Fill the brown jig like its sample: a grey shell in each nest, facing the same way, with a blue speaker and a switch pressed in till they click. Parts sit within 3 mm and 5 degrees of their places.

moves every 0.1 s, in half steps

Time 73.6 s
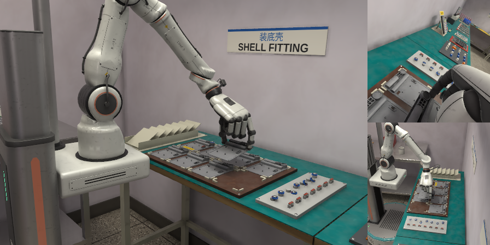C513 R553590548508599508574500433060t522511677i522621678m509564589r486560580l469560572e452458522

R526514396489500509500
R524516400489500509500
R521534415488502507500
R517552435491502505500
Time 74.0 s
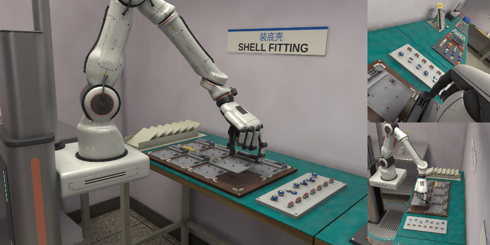C513 R557596528500600502575501433060t522511677i522621678m509564589r486560580l469560572e458459520

R509554464494502502500
R503540485
R500522497
hold
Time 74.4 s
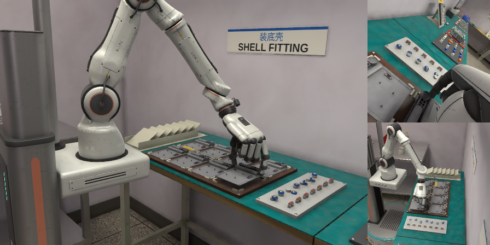C513 R558604525500600501574501433060t522511677i522621678m509564589r486560580l469560572e465462521

hold
hold
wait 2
R498500501
hold
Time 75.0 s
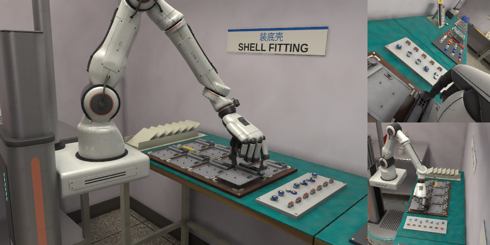C513 R558604525500600500574500433060t522511677i522621678m509564589r486560580l469560572e465462521

hold
hold
R497508503498500501500
R497518505497500503500
R498520504t502521499r499501499
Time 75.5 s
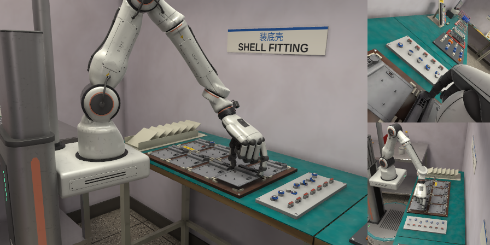C513 R558606526499600499574500433060t522511677i522621678m509564589r486560580l469560572e467463522

R498516501
R499510498500500500500
R499508498
hold
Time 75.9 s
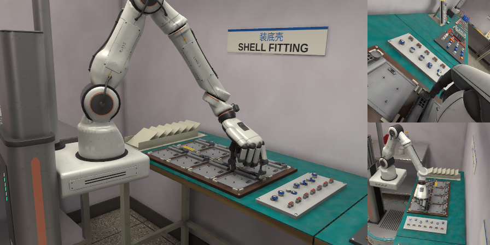C513 R558609526499600499574500433060t522511677i522621678m509564589r485561579l469560572e470464523

hold
hold
Rt501516500i500485500
Rt500505500i500495500
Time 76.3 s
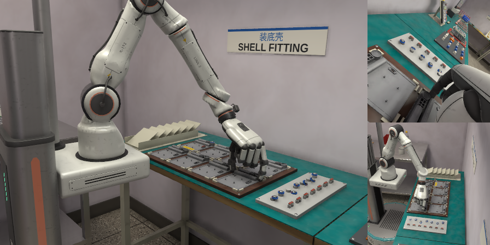C513 R558609526499600499574500433060t522511677i521621678m509564589r485561579l469560572e470464523

Rt500499500i500501500
R500494500t500498500i501501500
R497482500t500498500i500501500
R499470498t500498500i500502500
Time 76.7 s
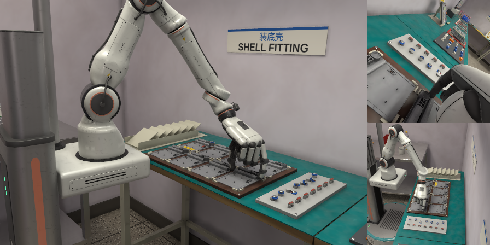C513 R558608526499600499574500433064t522508677i522623678m509564589r485561579l469560572e469463523

R506462492t500495500i500506500m500499502r500499502l500499502
R516460487i500506500m500499508r501496504l500500504
R519466485m500497511r500497509l500498505
R516474487i500501500m500498511r500499506l501497508
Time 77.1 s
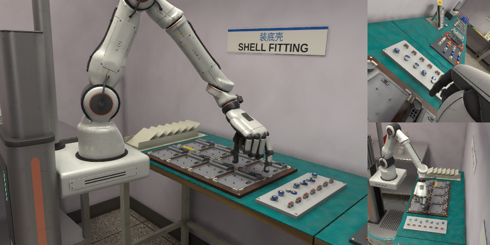C513 R561599523499600499574500433070t522504677i521629678m509562598r486557586l468558577e465461521

R506486492m500500508r500500504l501498505
Rm500501505r500500503l501500504
Rr500500503l501500502
Rr500500503l501500502
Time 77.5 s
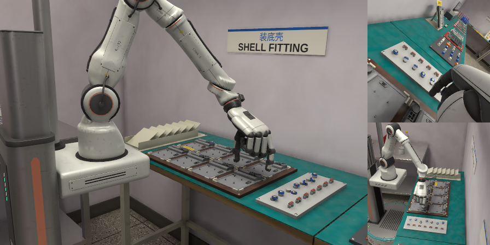C513 R562598523499600499574500433071t522503677i521629678m509562605r486557590l469557582e464461520

Rt499503500i500497500m500500501r500500504l501498503
R502500496t499508500i500491500
R502500493t500512500i500488500
R504498489t500511500i500488500
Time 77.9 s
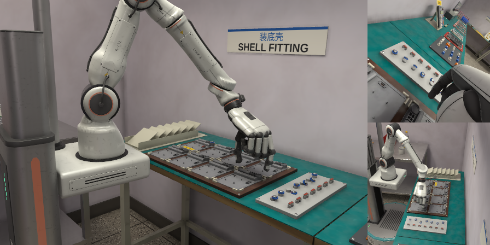C513 R562598522499600499574500433056t521513677i521619678m509562606r486557593l470555585e464461520

R504498486t500510499i500488492
R508498481500498500500t500509494i500488485
R508498478t500510488i502488480
R508498472t500508485i502490486
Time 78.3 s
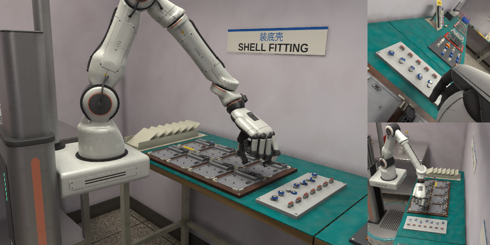C513 R564598518498600499575500433035t522526668i523602660m509562606r486557593l470555585e465461519

R510498471500498500500t500504491i502490493
R512498467t501505489i501490499
R513498466500498497500t502510493i500495500
R513498466500498497500t502511494i500495500
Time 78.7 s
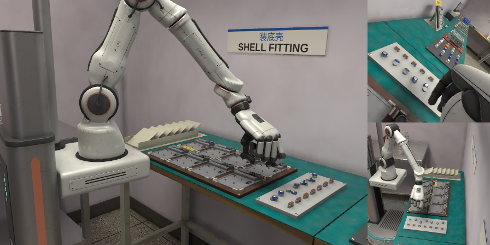C513 R567598511499600499576500435021t523534656i524592657m509562606r486557593l470555585e466462517

R512498464499498498500t502509498i501497500
R512498464500498500500t501506499
R513498466500498500500t500502500i500498500
R515496465500496497500t500501500
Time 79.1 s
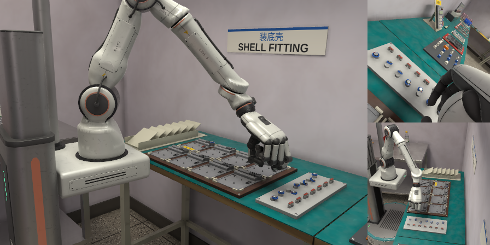C513 R570598503499600500577501436012t524542655i525589657m509562606r486557593l470555585e468462514

R515498465t500502500
R512498464t500500499i500498499
R513500466499498498500t501504499i501495498m500500497r500500498l500501498
R513504466t500501500i500499499m499500500r500500501l500501500
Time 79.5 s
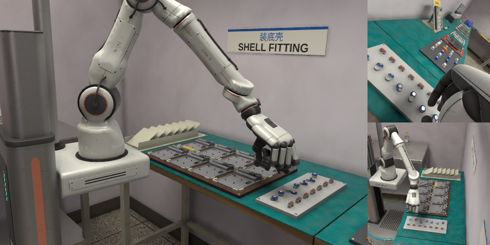C513 R574598495500600500578500438009t524544654i525587656m509562604r486557592l470556584e469463511

R512508467500498500500i500501500m500500501r500500501
R508514472500498500500t500500501m500500502
R508518478
R507522484
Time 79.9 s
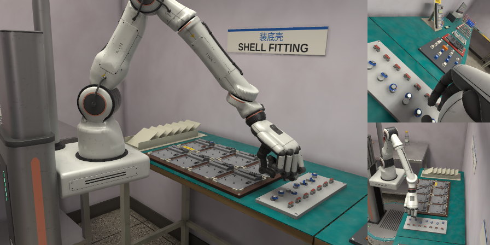C513 R576602490499600500579501439010t524544655i525588656m509562606r486557594l470556585e473465509

R506522488500498497500
R501522492
R501520494
R500516497
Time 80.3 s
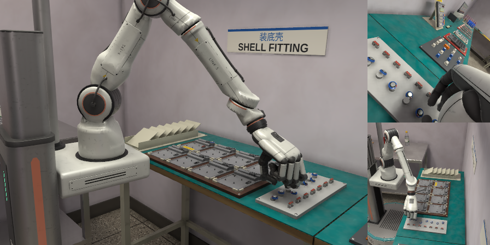C513 R577607488500600500580500439010t524544655i525588656m509562606r486557594l470556585e477467508

R499512498
R497508500
R498506501
hold
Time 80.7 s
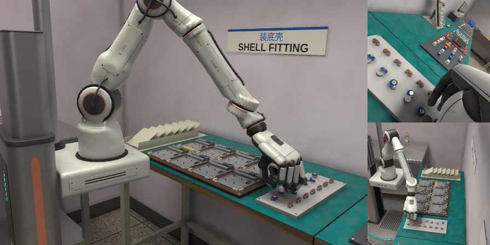C513 R577609488500600500579500439010t524544655i525588656m509562606r486557594l470556585e479468508

hold
hold
R504506505
R510514510
R510516510
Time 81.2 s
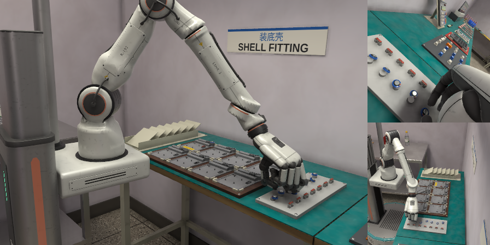C513 R579611489500600500580500439010t524544655i525588656m509562606r486557594l470556585e481469508

R505510506
R501504502
R500500500
hold
R497498500
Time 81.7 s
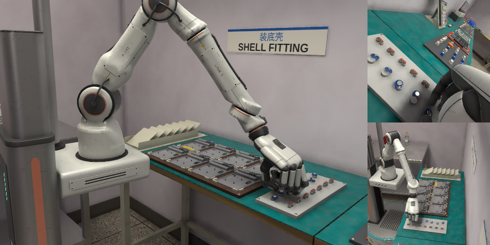C513 R579613490500600500579500439010t524544655i525588656m509562606r486557594l470556585e482470508

hold
hold
Rt500506500i500496501
hold
Ri501495500
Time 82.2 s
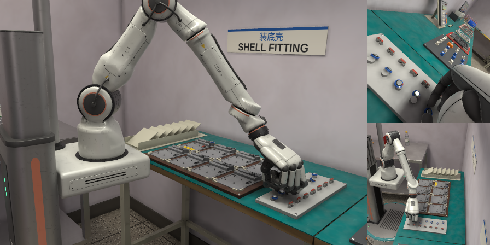C513 R579613490500600500579500439003t525549655i525586657m509562605r486557594l470556585e482470508

Rt500503500i501494500
Rt500498500i500498500
Rt500501498i500497498m500500499r500500499l501500499
Rt501505496i501495496m500500496r500500496l501500496
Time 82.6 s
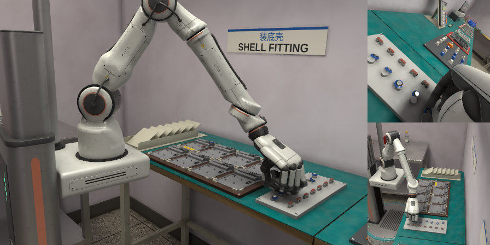C513 R579613490500600500579500439003t524548655i526583657m509562605r486557593l470556584e482470508

Rt501509496i501493496m500499495
Rm500500495r500500496l501500496
Rt501507498i501494498m500500495r500500496l501501496
Rt501504499i501496499m500500495r500500496
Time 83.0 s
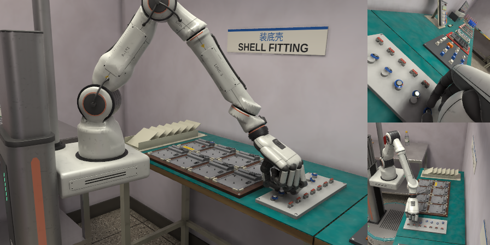C513 R579613490500600500579500439002t525549655i526583657m509562598r486557588l470557579e482470508

Rt500504498m500500496r500501496l500501497
Rm500500496r500501496l500501497
R498492501m500500496r500501496l500501497
R498478501
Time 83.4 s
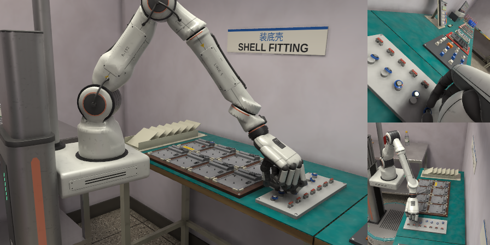C513 R579612490500600500579500439002t524549655i526583657m509562593r486558583l470558575e482470508

R492462509m500501497r499502498l500501498
R481452524498502501500
R465456546
R448476569500502500500t501505498i501495497m500501499r500502498l500500499
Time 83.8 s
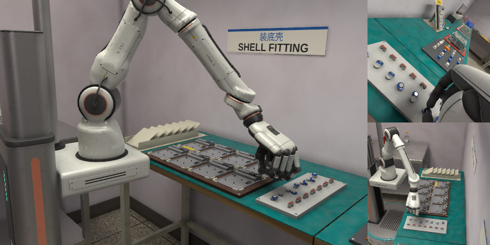C513 R574603497500600499579499438003t524549655i526583657m509563591r486559582l469559574e474465511

R436492586501504502500t501506498i501494497
R432500591501504502500t501507497m500501499l500500499
R432502591501504502500i501493496
R431502590501504502500t501509496i501492496
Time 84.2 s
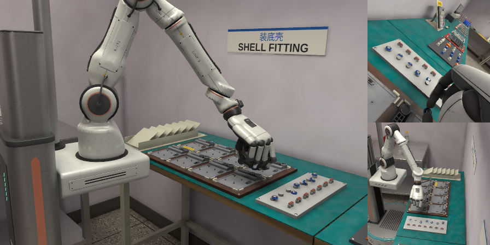C513 R560602516501600499577499436003t525549655i526583657m509564590r486561580l469559573e465461517

R430502591501504502500i501491496m500500499
R432502591503504503500r499501499
R432502591503504503500
R436502589503504503500
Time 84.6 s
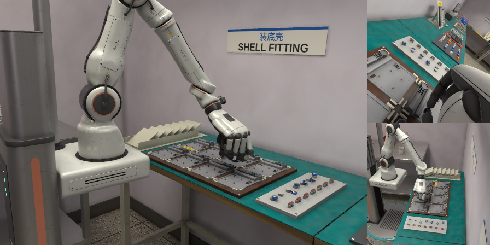C513 R545602535502600499574498433003t525549655i525583657m509564589r485561580l469559573e458460522

R433502588503504503500
R433502588503504503500
R432502591501504504500
R434502590501504504500
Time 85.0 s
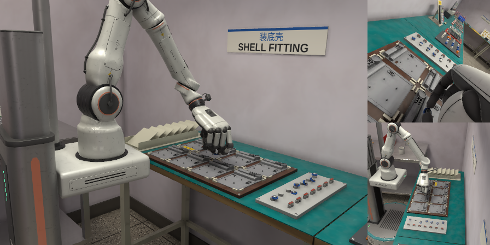C513 R531602554502600498572498430003t525549655i525583657m509564589r485561580l469559573e454460528

R434500590503504503500
R433500588
R434500590504502505500
R434502590504504505500
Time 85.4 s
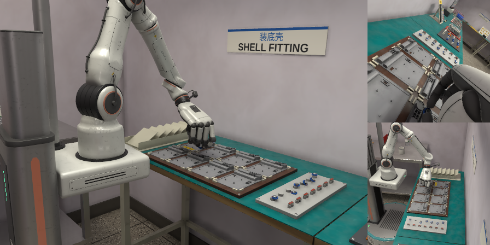C513 R517602573501600499570498428003t525549655i525583657m509564589r485561580l469559573e451461536

R434504587503504503500
R438506582503504503500
R451516566
R467534542
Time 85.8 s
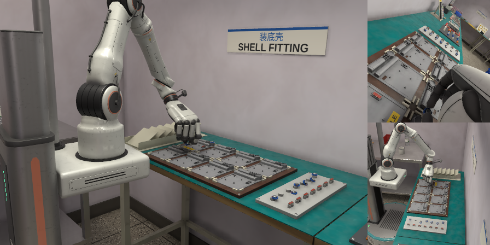C513 R505605589501600499568499427003t525549655i525583657m509564589r485561580l469559573e450464546

R485540520
R497530505501500502500
R499514498
Rt501508497i502493496
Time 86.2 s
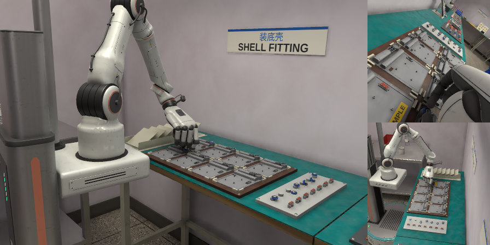C513 R504611590501600499568499426003t524549655i525583657m509564589r485561580l469559573e451467551

R499498498501500502500t501505498i501495497l501501499
hold
hold
Rt500503499i500497499
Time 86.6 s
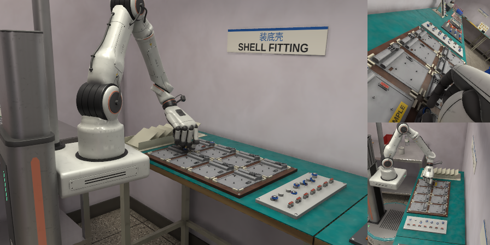C513 R503611590500600499568500426003t525549655i525583657m509564589r485561579l469560572e451467551

Rt499500500i501500500l500499501
Rt500499500i500501500
R500496500t500498500i500502500
R497486503t500497500i499503500
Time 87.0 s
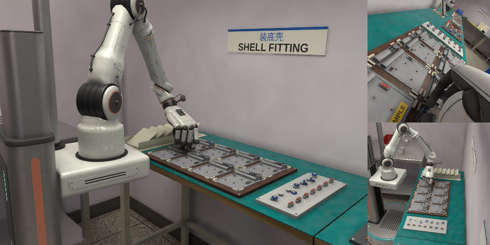C513 R503610591500600500568500426004t524548655i526584657m509564589r485561579l468559573e451467551

R491480508t500493500i499507500m500499506r501497504l501498503
R480486516t500493500i499508500m500499508r500498504l501499503
R475496523m500499508r500497509l502498508
R484506515m500500509r500500506l501499505
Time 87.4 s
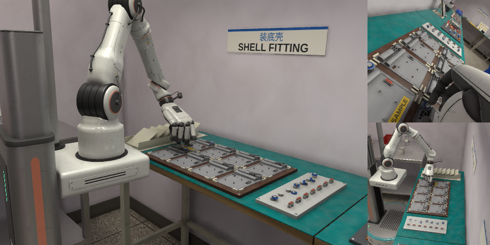C513 R499608595500600499568499426015t524541655i524593657m509562597r486558586l469557578e449466551

R494514505m500500508r500499504
R500522497m500500507r500500503l500500502
R500526497m500500503r500500503l500500502
R499534496r500500503l501500502
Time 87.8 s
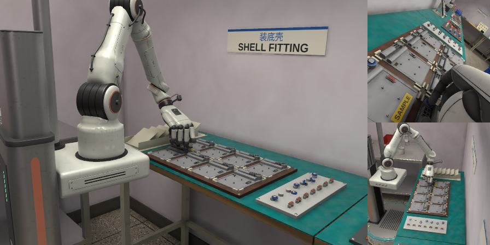C513 R499611595501600499567499426015t524540654i525591653m509562605r486558591l469556582e450468554

R499538498r500500503l501500502
R499518498i499504505l501500502
R497494497i498504507r500499502l500499502
R492480491i498504507
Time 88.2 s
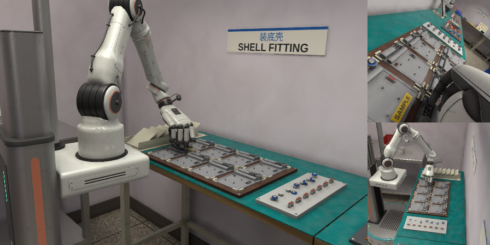C513 R499610595501600499568499426016t524540655i524593657m509562605r486558593l469556584e449468553

R489472486i499504504
R491478489i500501501l501500500
Ri500498498
hold
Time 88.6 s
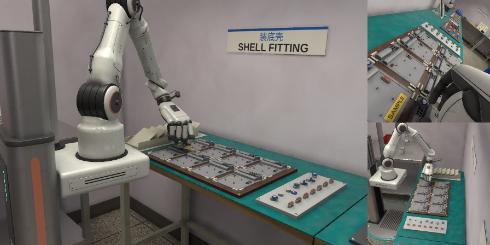C513 R497606593500600500568500426017t524540655i524594658m509562605r486557594l470556584e448466550

Ri501498498
R502496496t500502500i501495499
R505484491t500500499i501497499
R515474480t500503499i500495498m500500498r500500498l500500499
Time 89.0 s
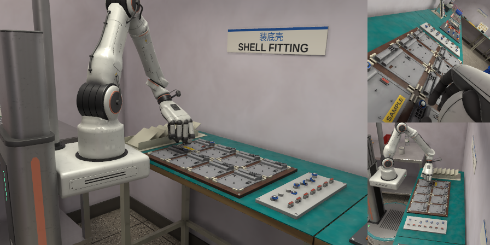C513 R498604593500600500568500426014t524541654i525590657m509562605r486557594l470556584e448465548

R536478458500502500500t500503500i500498500m500500501r500500501l500500501
R555490435t500502499i500497499m499500500r500500499l501500500
R568498419500502500500t500500501i500500501m499500502r500500501l500500501
R571498413t500500499i500499500
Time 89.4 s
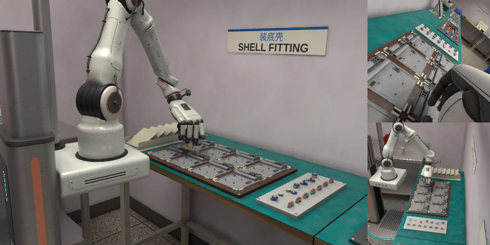C513 R510603579499600500567501426011t524543654i525589656m509562605r486557593l470555584e450462541

R574498411499502498500t501504499i501496499m500500498r500500498l500500498
R576500412t500501500i499500500m500500501r500500501l501500500
R576500412499504496500i500501500m500500501r500500501
R571498413r500500501
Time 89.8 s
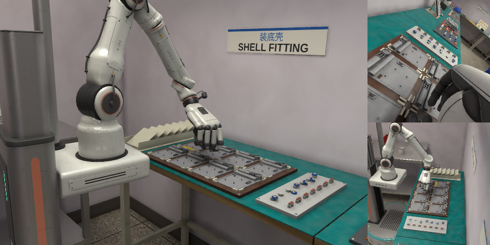C513 R525603563499600501566501425009t525545654i525588656m509562605r486557594l470555584e454461533

R573498412497502497500
R576498412497502497500
R576500412497504497500
R573500412
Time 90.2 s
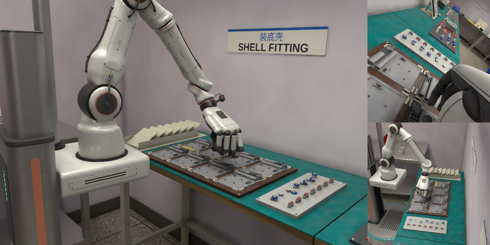C513 R543603542499600501564501423010t524544654i525589656m509562606r486557594l470555585e459461528

R573498412
R573496415497502497500
R574498414497504497500
R574500414
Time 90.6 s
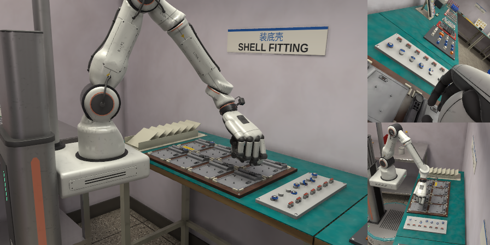C513 R559603524499600501563501422010t524544654i525589656m509562606r486557594l470555585e467463523

R574498414497502497500
R573498415497504497500
R573498415
R574498414
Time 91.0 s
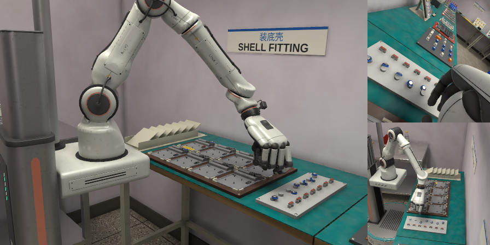C513 R573603508498600501562501421010t524544654i525589656m509562606r486557594l470555585e476466518

R574498414497502497500
R571500416497504497500
R568504422
R558512432
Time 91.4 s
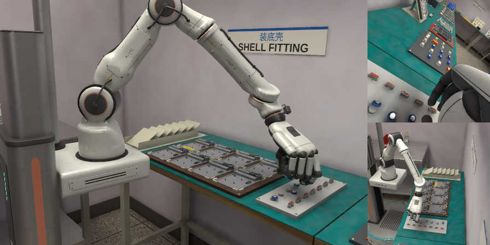C513 R591604488499600500561501421010t524544654i525589656m509562606r486557594l470555585e486472511

R537524457
R518530480499502496500
R505520496
hold
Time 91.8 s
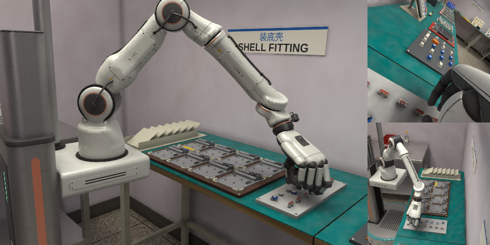C513 R594609484500600500560500420010t524544654i525589656m509562606r486557594l470555585e492477509

hold
hold
hold
hold
R507506505t500506500i500495500
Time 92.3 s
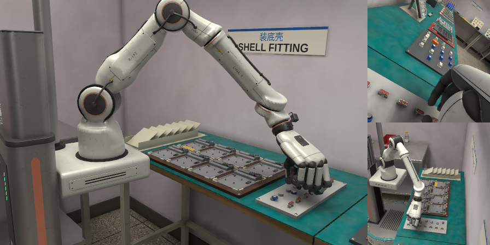C513 R594609484500600500560500420010t524544654i525589656m509562606r486557594l470555585e492477509

R512514508501500502500
R511518507i500495500
R505512503t500503500i501495500
Ri501495500
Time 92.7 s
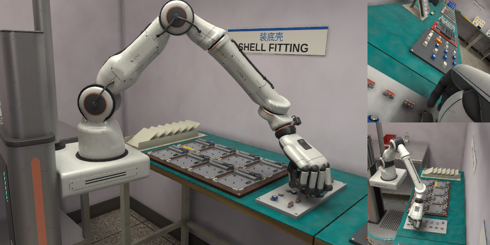C513 R597612485499600500560501420001t525550654i526584657m509562605r486557594l470555585e495480509

Rt500502500i501495500
Rt500503500i500495500
Rt500503500i500495500
Rt500504500i500495500
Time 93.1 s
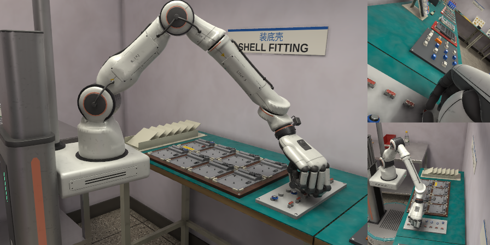C513 R597612485499600500560501420000t524552655i526579657m509562605r486557594l470555585e495480510

Rt500504500i500496500
Rt500504500
Rt501503498i501495497m500500499
Rt501509494i502488492m500500496r500500496l500501497
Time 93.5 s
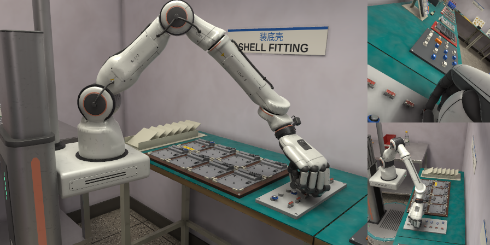C513 R597612485499600500560501420000t524555655i526577658m509561605r486557594l470555585e495480509

Rt503516490i504482488m500499495l501500496
Rt503518490i504481488m500500495r500500496l501500496
R497486500t503519490m500500495r500500496l501501496
R496470501m500500495r500500496l501501496
